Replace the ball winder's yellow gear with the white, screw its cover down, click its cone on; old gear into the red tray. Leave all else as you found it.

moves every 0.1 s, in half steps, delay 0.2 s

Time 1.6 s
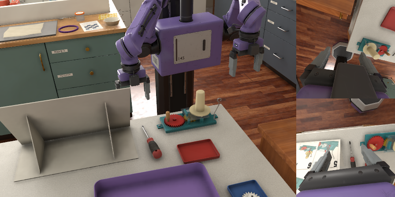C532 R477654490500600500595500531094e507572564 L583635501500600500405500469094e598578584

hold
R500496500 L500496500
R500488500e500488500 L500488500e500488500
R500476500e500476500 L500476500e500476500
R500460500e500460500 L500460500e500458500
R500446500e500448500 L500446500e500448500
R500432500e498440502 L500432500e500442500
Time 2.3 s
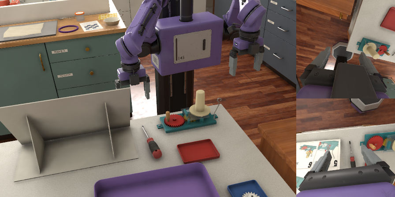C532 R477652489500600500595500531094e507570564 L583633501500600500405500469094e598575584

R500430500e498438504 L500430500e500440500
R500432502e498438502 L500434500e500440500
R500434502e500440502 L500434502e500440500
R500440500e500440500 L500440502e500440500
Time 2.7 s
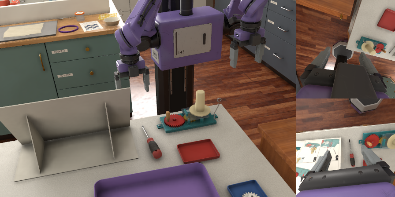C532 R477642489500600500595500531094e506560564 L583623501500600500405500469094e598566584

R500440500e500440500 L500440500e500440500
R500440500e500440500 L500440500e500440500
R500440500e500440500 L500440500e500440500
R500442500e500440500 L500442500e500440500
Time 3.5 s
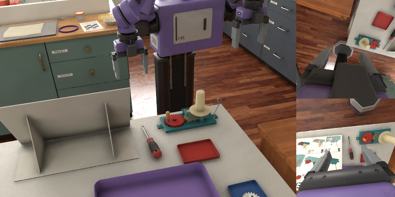C532 R477623490500600500595500531094e506542564 L583605501500600500405500469094e598548584

R500442500e500440500 L500442502e500440500
R500442502e500440500 L500440500e500440500
R500444500e502440500 L500444500e500440500
R500450500e502442496 L500450500e500440500
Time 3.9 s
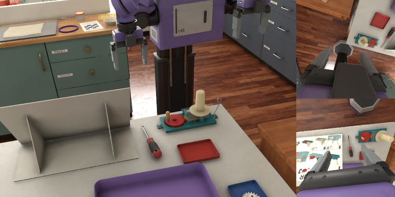C532 R477614489500600500595500531094e506533564 L582596501500600500405500469094e598539584

R500462500e502454496 L500464500e500450500
L500478500
hold
R500496500
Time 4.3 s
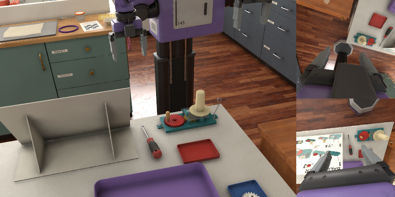C532 R477607490500600500595500531094e507525564 L582588501500600500405500469094e598531584

hold
hold
B503500500
B515500499
B531500497
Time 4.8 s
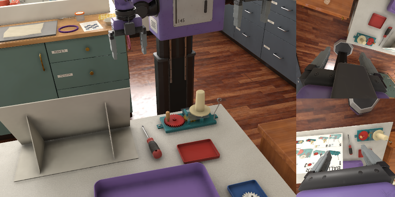C532 R477606490500600500595500531094e507525563 L582588501500600500405500469094e598530583

B546500495
B554500495
B556500495
B549500495
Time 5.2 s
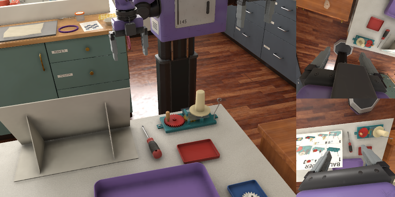C532 R480606479500600499595500530094e511525549 L585587489500600499405500470094e602530568

B536500495
B518500497
B505500494
B499500485
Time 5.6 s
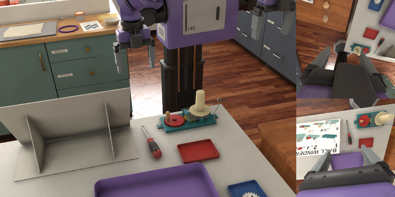C532 R484607460500600500596500529094e515525535 L590588470500600501404500471094e607530553

B499500472
R498500500 L498500498 B499500458
B500500447
R496502499 B500500436
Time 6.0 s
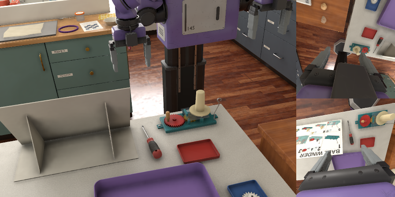C532 R477606465500600500597500524094e511525537 L583587469500600500403500476094e604530549

L496498501 B500500428
B500500421
R497498505 L497498503 B500500418
B500500416
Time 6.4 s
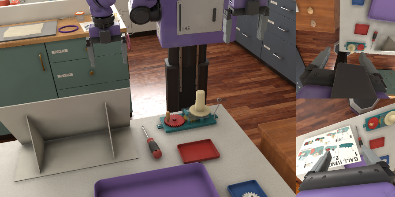C532 R455606479500600500600500506094e500525545 L560588464500600500400500493094e594530538

B500500415
B500500417
B500500421
B500500428
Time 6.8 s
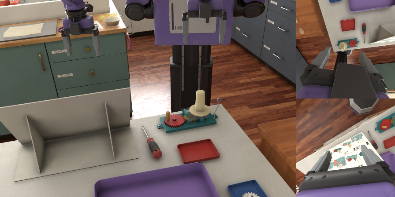C532 R430606503500600500599500483094e490525556 L529588464500600500401500516094e579530529

B500500436
B500500447
R503500497 L504500499 B500500458
B500500470
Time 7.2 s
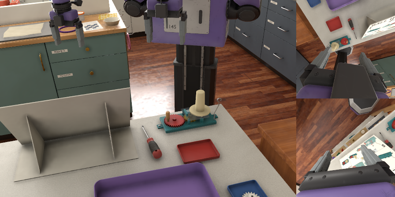C532 R414606527500600500594500465094e484525567 L503588470500600500406500535094e566530524

R503500497 B500500483
R504498496 L504498498
hold
hold
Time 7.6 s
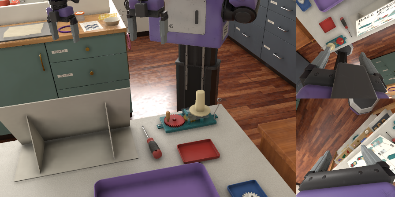C532 R410606537500600500591500458094e482525570 L494587473500600500409500542094e562530522

hold
L500500500
R499500501
hold
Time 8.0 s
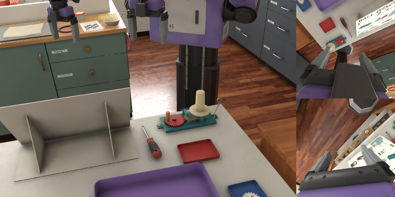C532 R410606536500600500591500458094e482525570 L495587472500600500409500542094e563530522

hold
E502500
E517502
E546505
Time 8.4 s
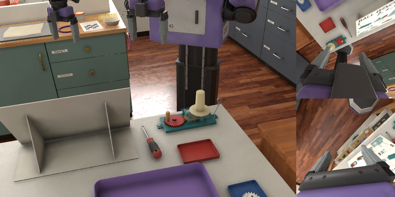C532 R410606536500600500591500458094e482525570 L495587472500600500409500542094e563530522

E582508
E615511
E636513
E641514
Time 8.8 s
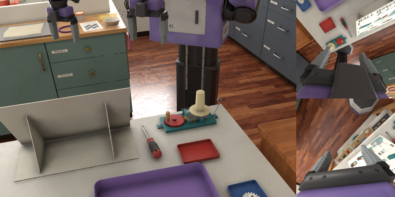C532 R410606536500600500591500458094e482525570 L495587472500600500409500542094e563530522

E629513
E602510
E564506
hold
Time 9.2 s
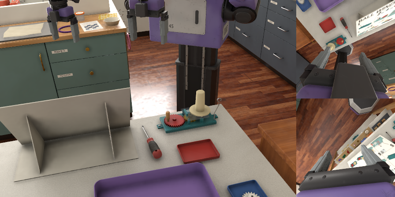C532 R410606536500600500591500458094e482525570 L495587472500600500409500542094e563530522

hold
hold
hold
hold
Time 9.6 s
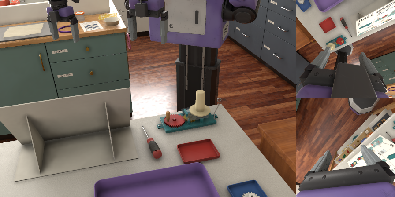C532 R410606536500600500591500458094e482525570 L495587472500600500409500542094e563530522

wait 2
L506504498500498500500
L521516491500492496500e513498491
L545536485503484492500e527496482
L572558479503476488500e546496469
L598582476503468486500e565496460
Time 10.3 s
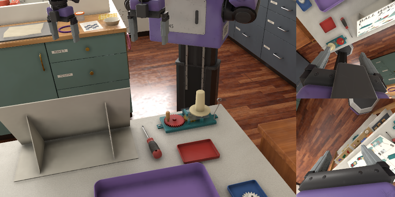C532 R410606536500600500591500458094e482525570 L497589472501600500408501539094e564530521

L620602480501464484500e583500451
L633618493501462482500e598504446
L637626513499466484500e610512443
L632630535497472486500e618518444
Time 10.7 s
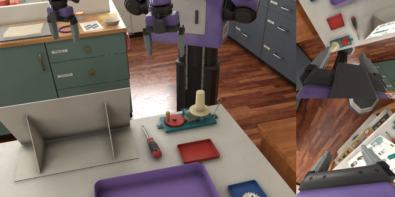C532 R410606536500600500591500458094e482525570 L513603468509600502403508522094e575530515

L621628554497478492500e624528448
L603620573496484500500e621534454
L584608586495490508500e619542460
L564590592495496514500e610544469
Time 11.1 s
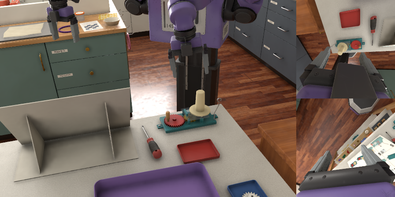C532 R410606536500600500591500458094e482525570 L533623475514599503401514508094e593533507

L546574593497498518500e598544476
L528554586497500518500e583542484
L517540573499502518500e565536488
L508524555499502514500e547528491
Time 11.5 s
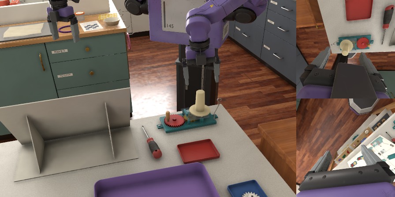C532 R410606536500600500591500458094e482525570 L541636488506600500400506506094e609539502

L504514534
hold
hold
hold
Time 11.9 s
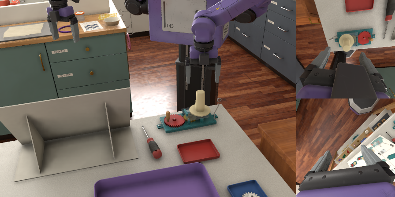C532 R410606536500600500591500458094e482525570 L542639495500600500400500507094e615543501

hold
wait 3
L498524504500500500461
L495550508
L495582512e456524467
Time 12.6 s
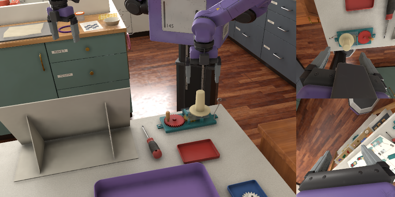C532 R410606536500600500591500458094e482525570 L542639496500600500400500507094e615543501

L493598512500502500500e449532460
L495594508
L498578506
L500560502
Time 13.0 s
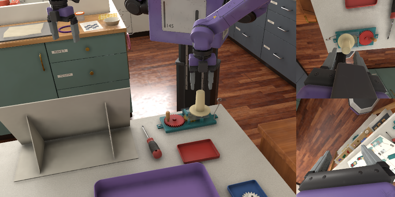C532 R410606536500600500591500458094e482525570 L541651497500600500400500507055e608547496

L500546502
L500530502
hold
hold
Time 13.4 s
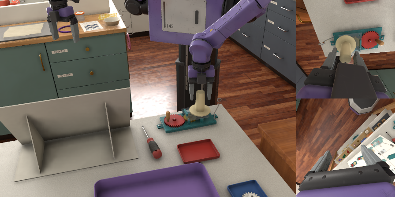C532 R410606536500600500591500458094e482525570 L541660497500600500400500507055e603549493

L500502500500500500460
L500500500500500500460
L500500500500500500460
L500500500500500500490
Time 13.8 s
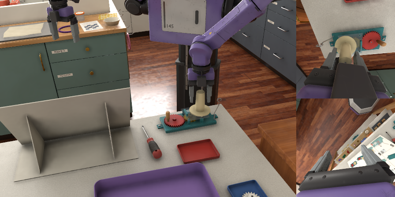C532 R410606536500600500591500458094e482525570 L541662497500600500400500508036e602550493

L500500500500500500490
L500500500500500500490
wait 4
L500482500
L500462500e525488512
L500444500
L502434498
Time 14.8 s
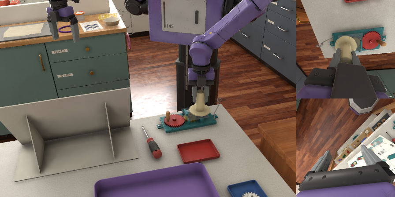C532 R410606536500600500591500458094e482525570 L541660497500600500400500507033e603549493

L504428494
L507420482500498500500e548478529
L515414457500496500500e562486530
L527418428500492500500e568498527
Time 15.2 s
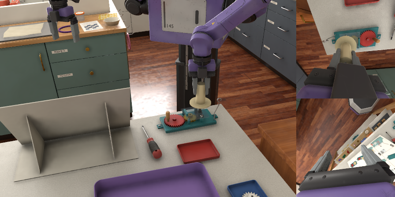C532 R410606536500600500591500458094e482525570 L542650497500600500400500507033e610545497

L539446396502488500500e561514514
L548480377502486498500e546528499
L551520367500486498500e529540484
L553548365500486498500e516548475
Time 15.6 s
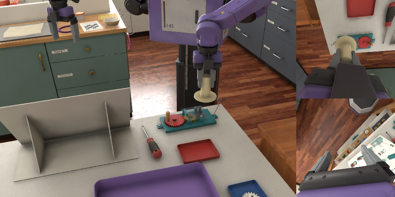C532 R410606536500600500591500458094e482525570 L546640484499600501400499502033e619546500

L551566369498486500500e506552468
L553572371498486500500e498554466
L551574371498486500500e490556463
L553576371498486500500e484556463
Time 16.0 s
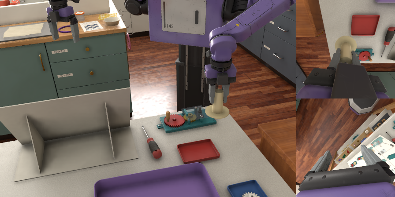C532 R410606536500600500591500458094e482525570 L554647464500600501400500495033e621554496

L551576371498486500500e478560462
L548576375498486500500e472560464
L541576393498488500500e470560466
L534576416e470556470
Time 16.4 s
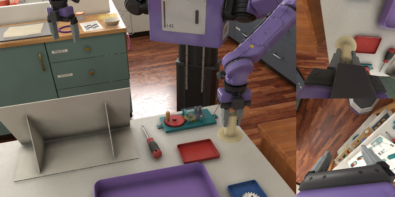C532 R410606536500600500591500458094e482525570 L562658445500600502401500488033e618563490

L522568447496494500500e476546476
L512558473
L503544488
L500532498498500500522
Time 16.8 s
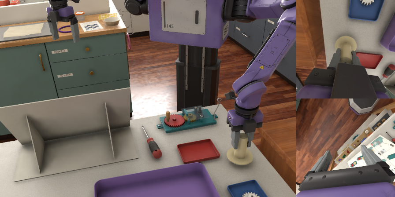C532 R410606536500600500591500458094e482525570 L566669434500600501401500484033e614570486

L500520500
hold
hold
hold
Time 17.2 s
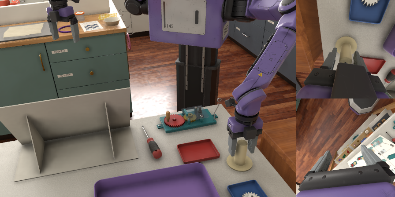C532 R410606536500600500591500458094e482525570 L566673433500600500401500484055e613572486

hold
L500476500
L498448500
L492412503
L477394511500498500500e515452519
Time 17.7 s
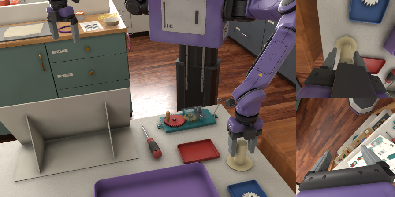C532 R410606536500600500591500458094e482525570 L566671433500600500401500484055e614571486

L444414528500496502500
L409450544500494502500
L380486556500492504500
L364504561500490504500e421484489
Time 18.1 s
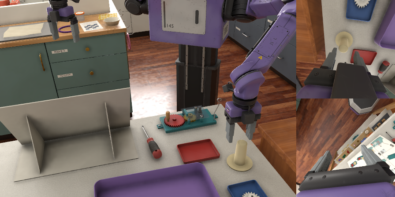C532 R410606536500600500591500458094e482525570 L560658436499600500402499482055e614564488

L362512563500490504500e415490488
L361514565500490506500e410496490
L363514565500492506500e406496494
L363514565500492506500e402498497
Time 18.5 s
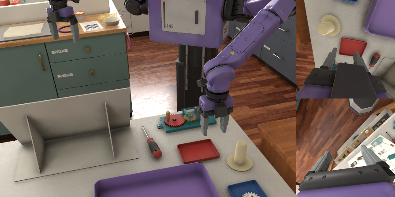C532 R410606536500600500591500458094e482525570 L539659445497600499403497477055e601562486

L361514565500492506500e400504501
L361514565500490506500e397506507
L365514563498490506500e399510511
L374512560498492506500
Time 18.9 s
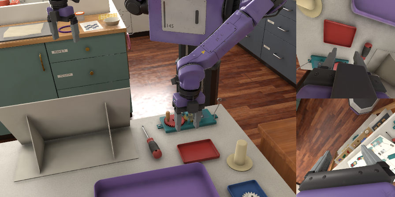C532 R410606536500600500591500458094e482525570 L518661455495600499404495473055e586562486

L394508549498494506500
L419506537500494504500
L452504523500496504500
L475502512
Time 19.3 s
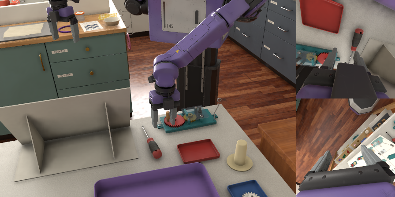C532 R410606536500600500591500458094e482525570 L501662463493600498405492469055e572563489

hold
hold
hold
hold
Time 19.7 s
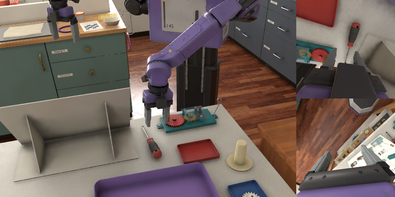C532 R410606536500600500591500458094e482525570 L498663465491600498406491468055e570564489

L488522493500502500500
L477546488
L467574486500504500500e458568495
L463586483e454580497
L469582488e460574499
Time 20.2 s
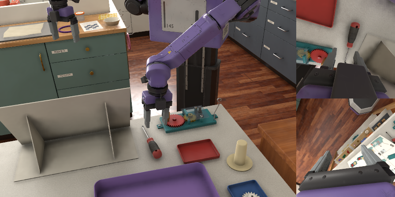C532 R410606536500600500591500458094e482525570 L496666464492600498405491469055e566568489

L478572493e470560502
L490556497e480546501
L496546500
L500530500
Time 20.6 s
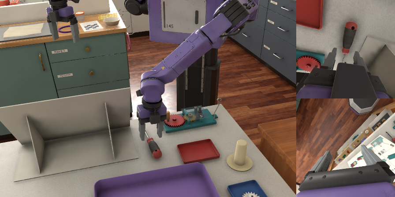C532 R410606536500600500591500458094e482525570 L491678462492600498405492470055e561579489

hold
hold
L500502500500500500460
L500500500500500500460
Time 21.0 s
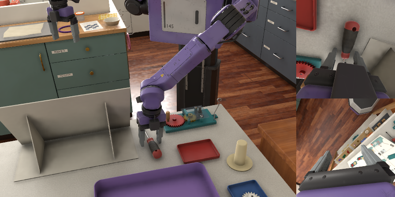C532 R410606536500600500591500458094e482525570 L491683462491600498405491470055e560581489

L500500500500500500460
L500500500500500500473
hold
hold
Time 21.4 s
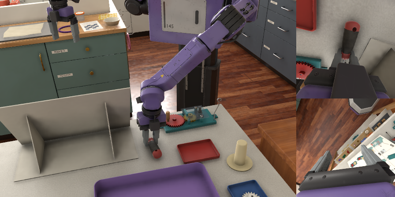C532 R410606536500600500591500458094e482525570 L491683462492600498405491470027e560582489

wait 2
L502476500
L506452502
L518426505
L535412512500502500500
L557404520500508502500e571412493
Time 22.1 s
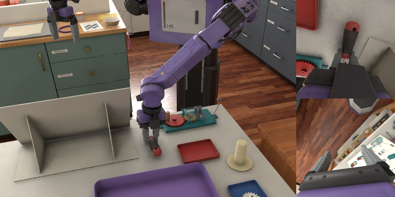C532 R410606536500600500591500458094e482525570 L492678462491600497405491470027e562577489

L570402527500520504500e593414492
L566418528499540508500e605438487
L552440528501560514500
L538458527501576518500
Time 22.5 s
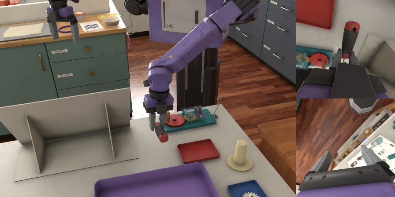C532 R410606536500600500591500458094e482525570 L500664465489599497403489477027e574564488

L530468524501584520500
L526470524499586520500
L526472526499586522500e587534486
L528472526499586522500e583540488
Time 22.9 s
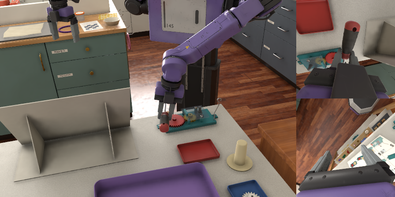C532 R410606536500600500591500458094e482525570 L506658469480598504404479518027e588564485

L530472526501586522500e579542491
L530470526499586522500e569542495
L528470526499586522500e562538498
L528470526494584524500e558540500
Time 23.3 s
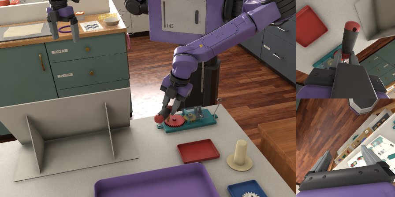C532 R410606536500600500591500458094e482525570 L510654473473595514424470558027e601570484

L528470526492582528500
L528470524488580533500
L528472524485578539500
L528470524483576541500
